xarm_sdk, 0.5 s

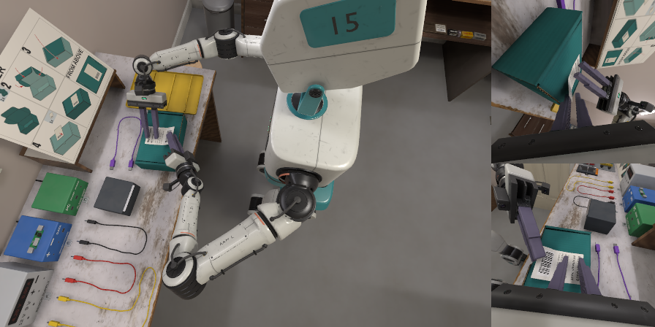R 589 25 892, -7 64 -76, 99 11 0, 25. L 506 21 902, 59 -76 -29, 50 5 87, 12. Base. Camera 155 373 1792, 5 -32 -94, -98 -20 2
right.set_servo_cartesian([588.8, 25.0, 892.3, 179.9, -40.4, 96.6])
right.set_gripper_position(169)
left.set_servo_cartesian([505.5, 21.2, 902.4, 108.6, 23.9, 45.6])
left.set_gripper_position(80)
base.move(0.0, 0.0, 0.0)

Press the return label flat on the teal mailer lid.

right.set_servo_cartesian([583.2, 24.3, 893.3, 180.2, -40.1, 96.4])
right.set_gripper_position(171)
left.set_servo_cartesian([468.1, 57.2, 931.0, 108.6, 23.9, 45.6])
left.set_gripper_position(346)
base.move(0.1, 0.0, 0.0)
